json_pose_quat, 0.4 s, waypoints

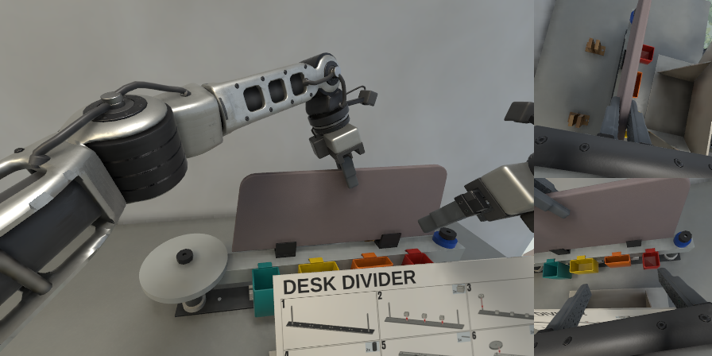R 440 -246 1065, 53 20 -82, 35 -94 0, 99. L 562 -114 1064, 9 -41 -91, -98 -22 0, 12. Base. Head 6 26. Camera 132 9 1268, 89 9 -44, 10 -99 0
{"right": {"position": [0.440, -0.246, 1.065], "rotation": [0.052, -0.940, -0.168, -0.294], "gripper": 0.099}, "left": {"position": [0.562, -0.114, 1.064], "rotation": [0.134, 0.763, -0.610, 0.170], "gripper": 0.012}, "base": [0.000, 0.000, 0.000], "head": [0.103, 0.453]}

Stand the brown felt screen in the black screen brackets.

{"left": {"position": [0.562, -0.113, 1.051], "rotation": [0.138, 0.760, -0.612, 0.168], "gripper": 0.007}, "head": [0.102, 0.454]}
